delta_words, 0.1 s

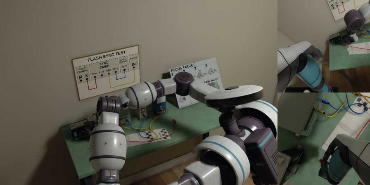R -302 1071 1370, -79 61 -10, 56 78 30, 0, tips 26 45 133, 27 70 136, 8 56 78. L -227 836 1045, 0 100 0, 72 0 -69, 119, tips 22 14 152, 30 -130 154, 6 -130 154. Base. Camera 1162, -3 50 86, 100 6 0

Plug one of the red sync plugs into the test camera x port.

R left 44 down 17 near 3 tipnear 2 cw 8 tipleft 3t504518490i504481487m500500500 L right 0 tipaway 0 B500500500
